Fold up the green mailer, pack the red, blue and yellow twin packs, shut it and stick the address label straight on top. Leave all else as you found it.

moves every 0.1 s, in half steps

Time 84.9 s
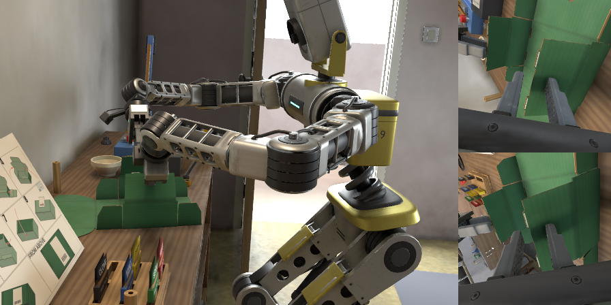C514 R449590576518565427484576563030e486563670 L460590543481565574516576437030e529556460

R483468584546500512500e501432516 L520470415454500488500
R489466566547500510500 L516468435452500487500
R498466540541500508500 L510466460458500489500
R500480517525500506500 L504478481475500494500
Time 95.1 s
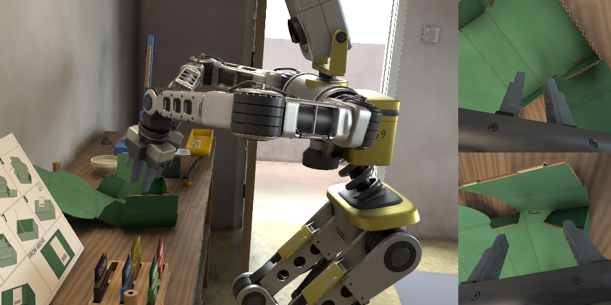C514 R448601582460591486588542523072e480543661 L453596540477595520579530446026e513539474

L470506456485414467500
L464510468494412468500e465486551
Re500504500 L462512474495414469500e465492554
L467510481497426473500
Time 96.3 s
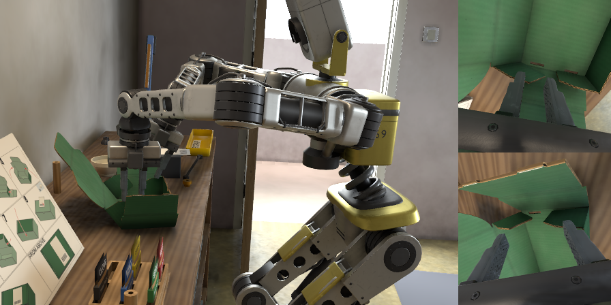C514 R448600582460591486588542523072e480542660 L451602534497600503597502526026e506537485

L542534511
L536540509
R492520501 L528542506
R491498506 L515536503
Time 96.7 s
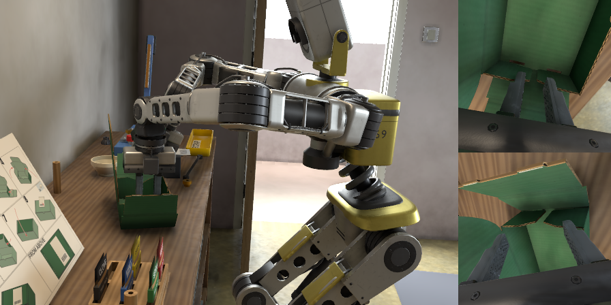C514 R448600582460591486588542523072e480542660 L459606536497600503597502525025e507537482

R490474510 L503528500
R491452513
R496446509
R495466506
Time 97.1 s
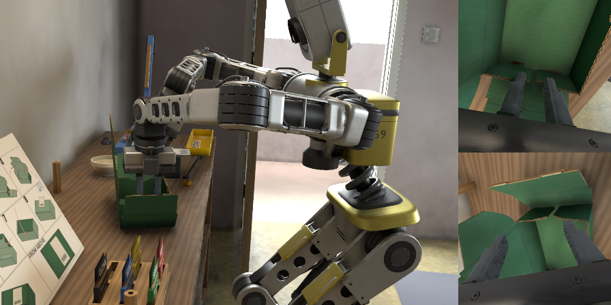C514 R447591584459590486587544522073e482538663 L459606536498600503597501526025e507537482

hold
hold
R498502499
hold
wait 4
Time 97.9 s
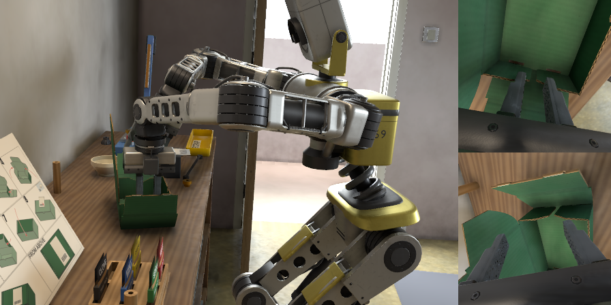C514 R447590585458590486587544522073e482537663 L459606536498600503597501525025e507537482

R497500500502482497469
R495498504505460496500
R493496510508440496500
R493494512512428494500
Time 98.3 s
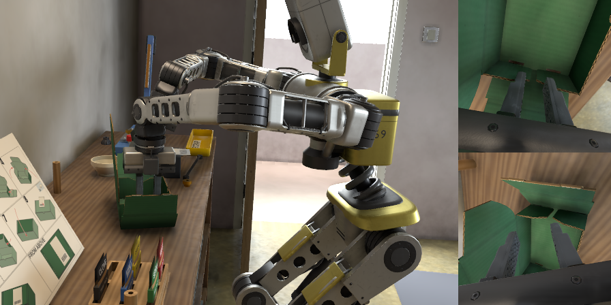C514 R447589586467592478576540552042e484538667 L459606536498600503597501525025e507537482

R493492512514422495500
R493492512514418495500
R494494515514418495500e500500500
R495494516515418493500
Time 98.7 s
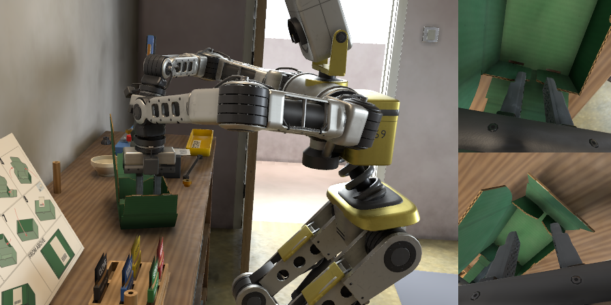C514 R446587589484595473540532586042e485539669 L459606536498600503597501525025e507537482

R495492516514418495500
R493496522512422494500
R487504545506434495500
R479512569501448496500
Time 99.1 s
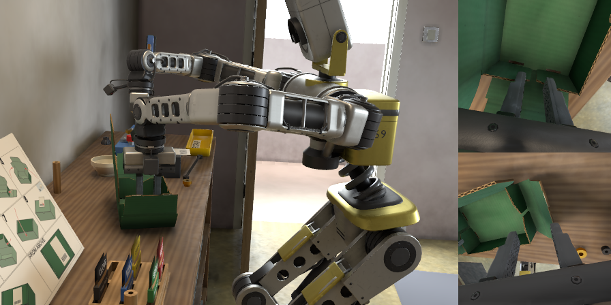C514 R444586597504597476484524596042e484541667 L459606536498600504597501525025e507537482

R475524591495472496500
R474532593490490497500
R483542557487498498500
R494550511485500497500
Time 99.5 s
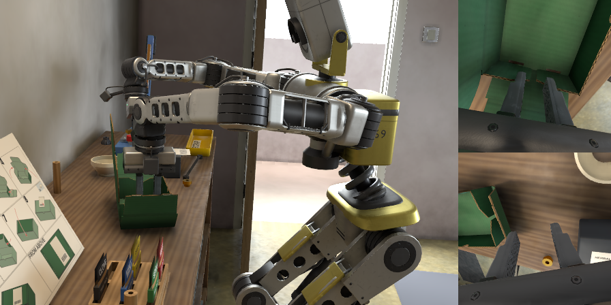C514 R440593612508595469476532592042e489546677 L459606536498600503597501525025e507537482

R501554488486500495500e507524510
R500550483486500495500e504520505
R506524462487500498500
R513496438488500496500
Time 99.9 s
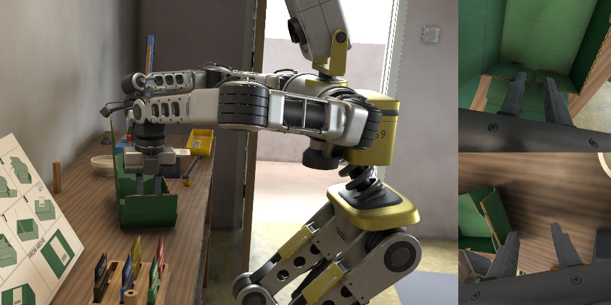C514 R442600605510591459477542588042e489551677 L459606536498600503597501525025e507537482

R516482425490500497500
R517486426490500497500
R516492427486500495500
R515502432484500495500
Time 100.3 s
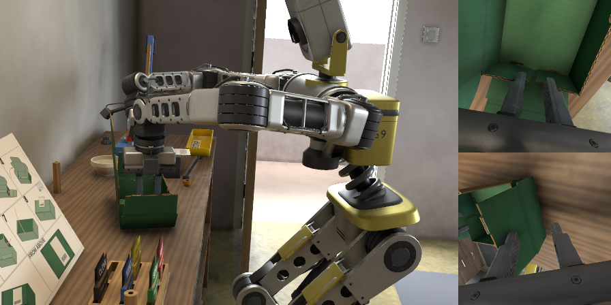C514 R446597590513586451479551583042e486552672 L459606536498600504597501525025e507537482

R512520439484502495500
R510532450488500496500e492518484
R506534465504500501500
R503530475521500505500
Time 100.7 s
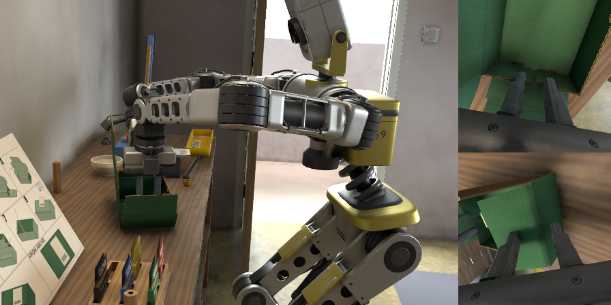C514 R448603580513585449479553582041e483555668 L459606536498600504597501525025e507537482

R502524484534500508500
R500520490543500509500
R499520494546500512500
R498520496545500513500
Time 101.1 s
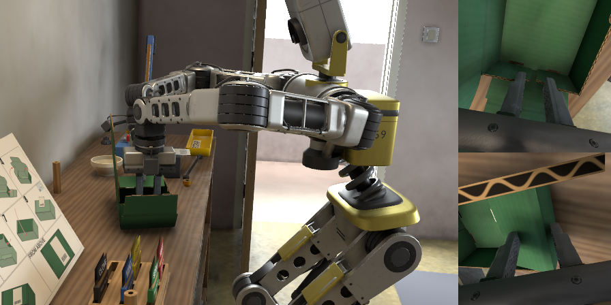C514 R449606579506597476476525594041e479549657 L459606536498600504597501525025e507537482

R491522496538502523500
R482524497530504537500
R471522499516504549500
R464520501502504558500
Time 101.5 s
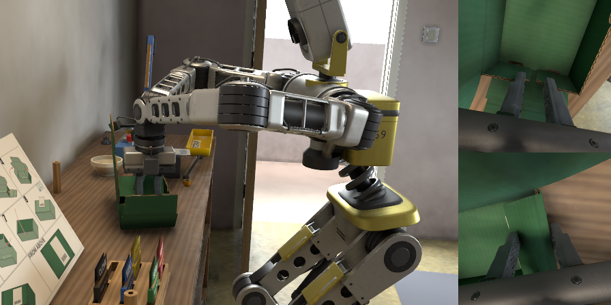C514 R445610578476597493475501597042e477544650 L459606536498600504597501525025e507537482

R462520502492502561500
R463516500487500558500
R467516501488500553500
R472514501490502544500
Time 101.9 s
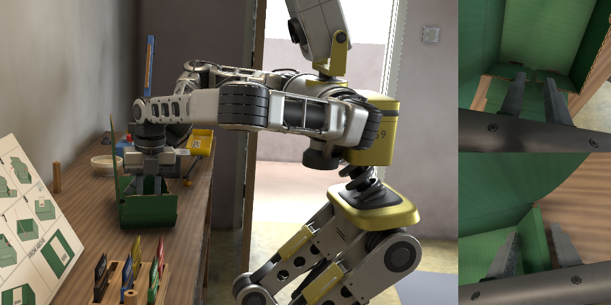C514 R439613578439578485475500597042e478546654 L459606536498600504597501525025e507537482

R482508501493502527500
R489504502
hold
hold
hold
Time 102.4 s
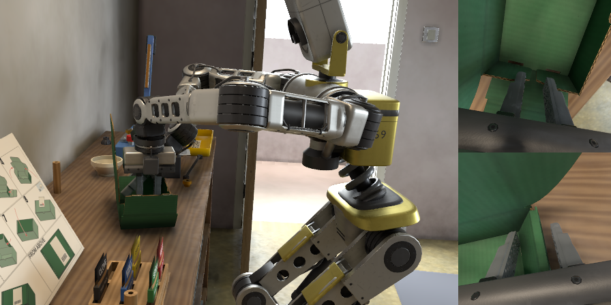C514 R437613578433573483476501597042e478549655 L459606536498600504597501525025e507537482

R495502506502500501460e500490503
R494502511502500501460e502494507
R496502509501500498460e502496507 Le498506503
R495504506501500498500
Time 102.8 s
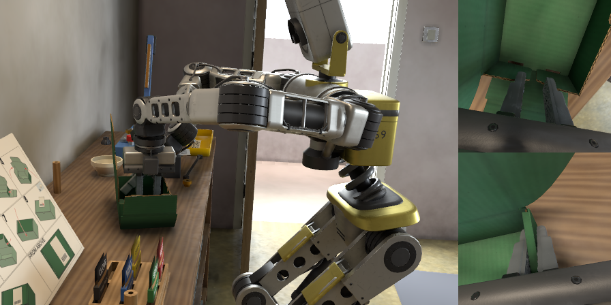C514 R437613579433572483475500597008e478548656 L459606537498600504597501525025e507537482

hold
hold
hold
hold
R497516500501502498509
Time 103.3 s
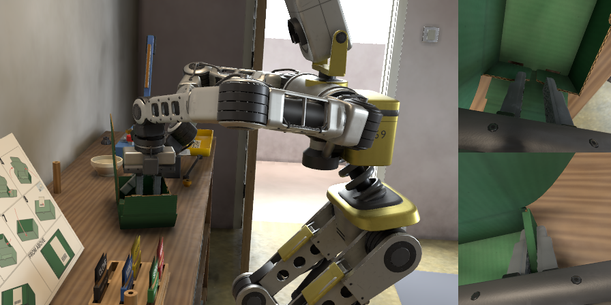C514 R437613579433572483475500597008e478548656 L459606537498600504597501525025e507536482

R497530500
R499542502
R499548502501500498509
R498546503
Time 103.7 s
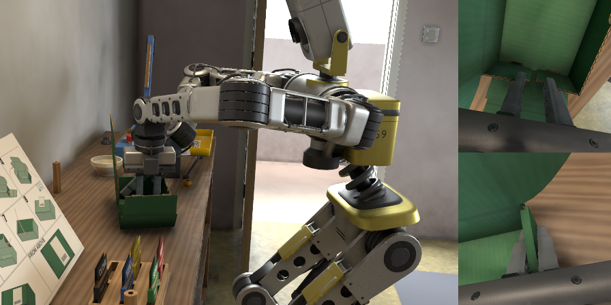C514 R437616579434573484476500597009e478549655 L459606537497600504597502525025e507536482

hold
R496542502
hold
R496540502499500504500
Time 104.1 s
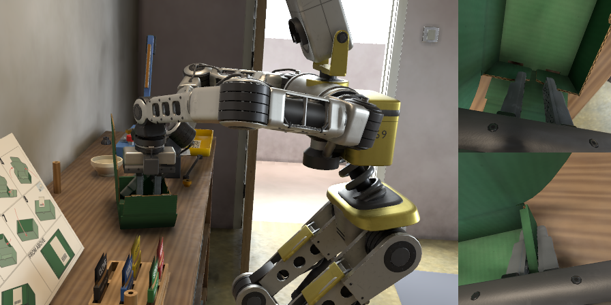C514 R437616579435574484476500597009e478549655 L459606537498600504597501525024e507536482

hold
hold
R494532501 L502502501498500496518
R493526502 L500474503500504497500
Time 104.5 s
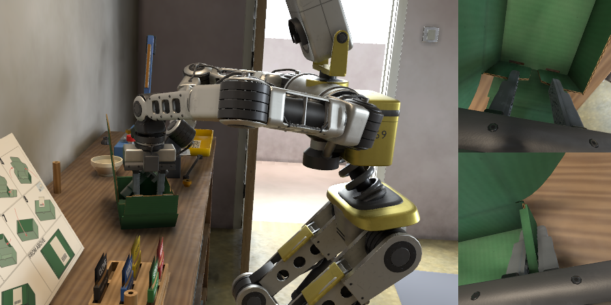C514 R437616579435574483475500597009e478549655 L460604537499600503597500526042e507536483

R493524502 L501452498500516500500
L499424494502532504500
L501442486502556507500
L500470480504576511500
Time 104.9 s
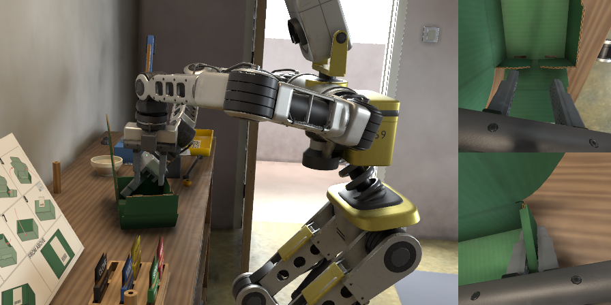C514 R437616579435574483475500597009e478549655 L460592535496600506600504494042e510532480

L499484477504582511500
L502484477504584511500
L502484477504584511500e524506471
L502486477504584511500e525504473
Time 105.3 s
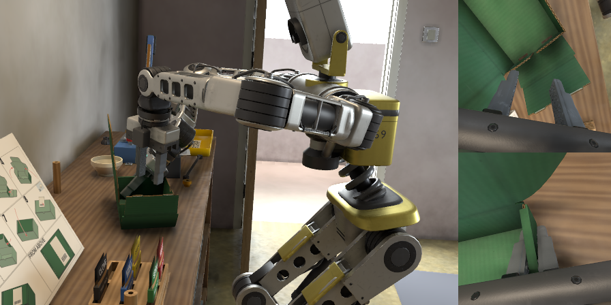C514 R437616579435574483475500597009e478549655 L461588530493599513577514437042e516534473

L503484480504584511500
L503486480504582511500
L501488481503568510500
L501492486502550507500
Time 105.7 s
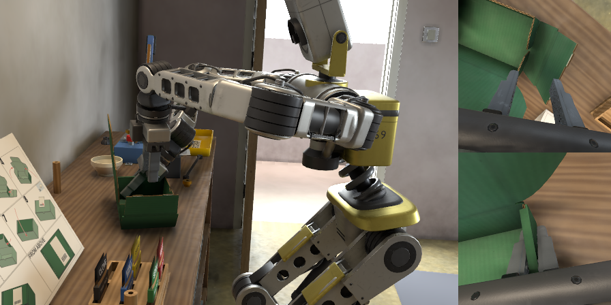C514 R437616579435574483475500597009e478549655 L462584525494598519532520407042e520536468

L499498494500526503500
L498502499500508500500
hold
hold
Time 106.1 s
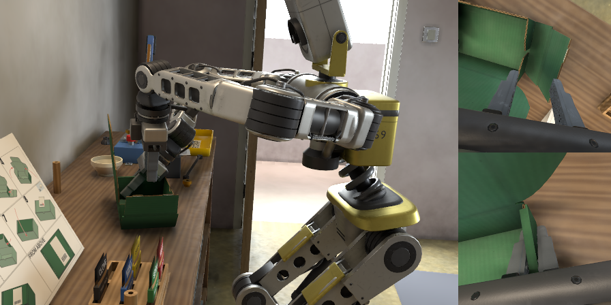C514 R437616579435574483475500597009e478549655 L462584525495598520524521405042e520536468

L507512470504500501500
L516522437509500502500
L522532412510498503500
L525538409512498501500e573524452
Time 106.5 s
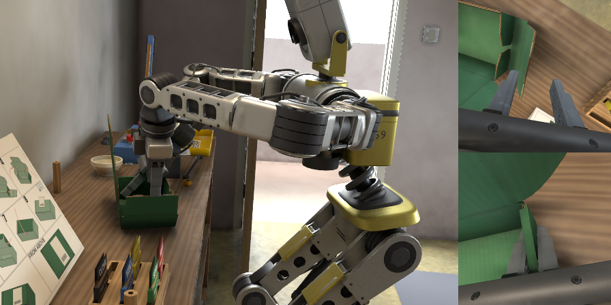C514 R437616579435574483475500597009e478549655 L466588514493597525524526407042e529541460

L516546445513500502500
L503550490515500503500
L494554511515500503500
L493550517515500503500
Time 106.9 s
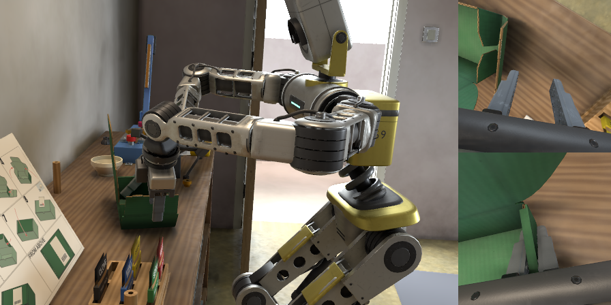C514 R437616579435574483475500597009e478549655 L467599508490592537524538411042e537546456

L487524538513500502500
L482494561510500503500
L478482573510500503500
L478484573513500502500
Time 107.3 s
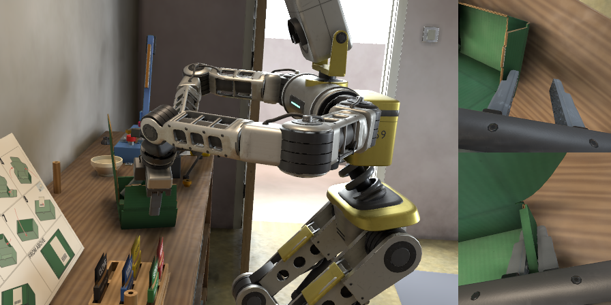C514 R437616579435574483475500597009e478549655 L464598521488589545522546414042e533548458

L479494572515500503500
L480502567515500503500e473506517
L482518559515500503500e478512513
L484532548513500502500e479520515
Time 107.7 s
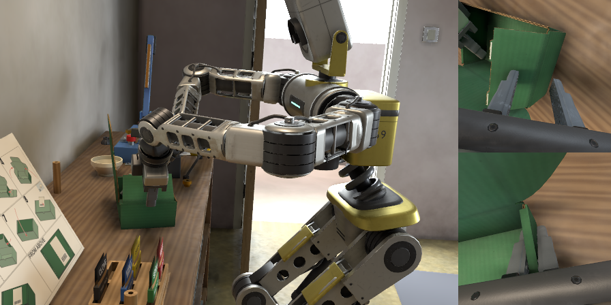C514 R437616579435574483475500597009e478549655 L460600534485583554521556420042e526550461

L488534536498500499500e471504519
L492530524479500495500e460486530
L494524515464500491500
R493524502 L496520509458500489500
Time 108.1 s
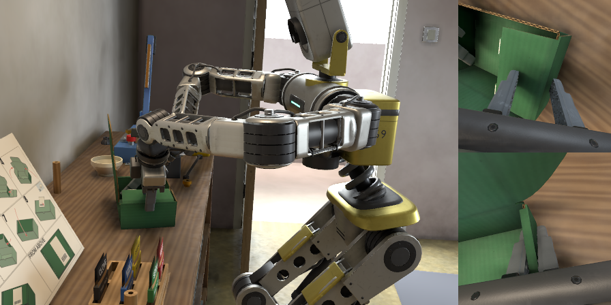C514 R437616579435574483475500597009e478549655 L459605539489591540523541412042e519548467

L496518505454500488500
L496520502453500490500
L491522498454498501500
L483522493457496518500
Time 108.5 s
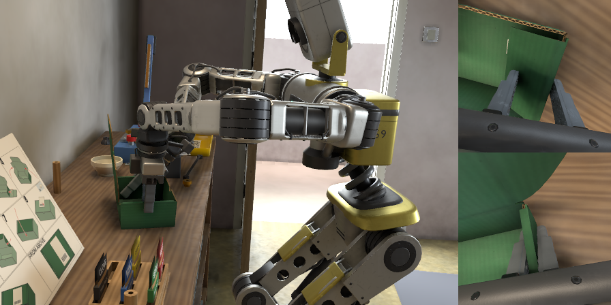C514 R437616579435574483475500597009e478549655 L458609540490599508525510404042e508542479

L474520488463496537500
L469518485470496550500
L467518483478498556500
L467518483483498557500
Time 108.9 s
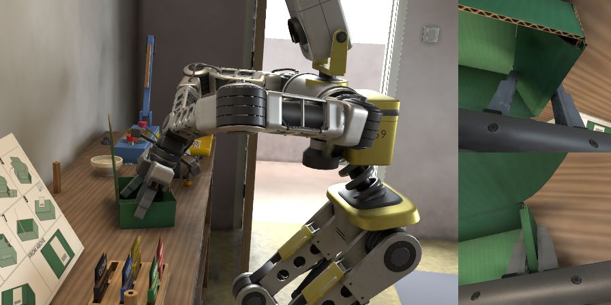C514 R437616579435574483476500597009e478549655 L453611537460591489525500403043e507538483

L470516483486500552500
L475514487490500544500
L484508491493500527500
hold
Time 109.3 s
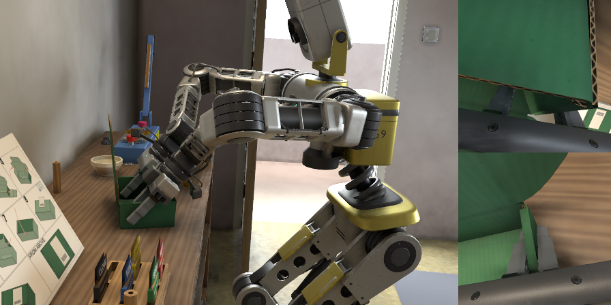C514 R437616579435574483476500597009e478549655 L449614535433573483525500403043e506542483

hold
L497504490500498500460
L498504486500498500460
L499502487500500500475
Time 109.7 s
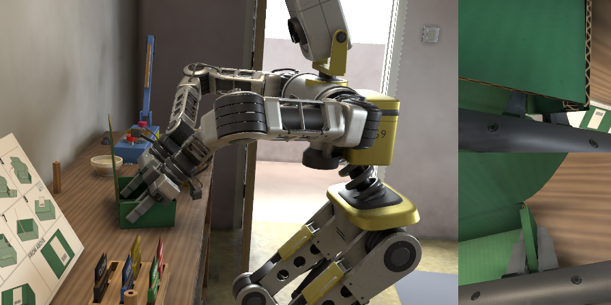C514 R437616579435574483476500597009e478549655 L449613534433572484525502403014e507542482

hold
hold
hold
hold
L497518500500500497509
